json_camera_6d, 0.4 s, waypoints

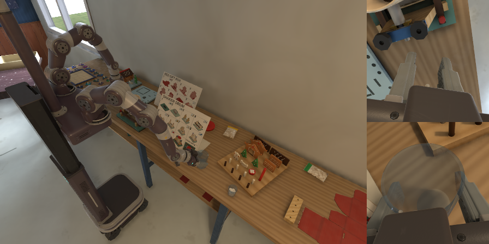R 118 230 1150, 78 25 57, 33 62 -71, 72. L -499 -233 1465, -1 76 65, -94 23 -27, 33. Base. Camera 993, 0 -76 -65
{"right": {"position": [0.118, 0.230, 1.150], "rotation": [0.534, -0.743, -0.404, 0.327, 0.622, -0.712], "gripper": 0.072}, "left": {"position": [-0.499, -0.233, 1.465], "rotation": [0.354, 0.608, -0.710, -0.935, 0.226, -0.273], "gripper": 0.033}, "base": [0.000, 0.000, 0.000]}

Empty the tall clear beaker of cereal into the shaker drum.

{"right": {"position": [0.118, 0.237, 1.156], "rotation": [0.534, -0.743, -0.404, 0.327, 0.622, -0.712], "gripper": 0.069}, "left": {"position": [-0.499, -0.233, 1.465], "rotation": [0.354, 0.607, -0.711, -0.935, 0.226, -0.272], "gripper": 0.033}, "base": [0.000, 0.000, 0.000]}
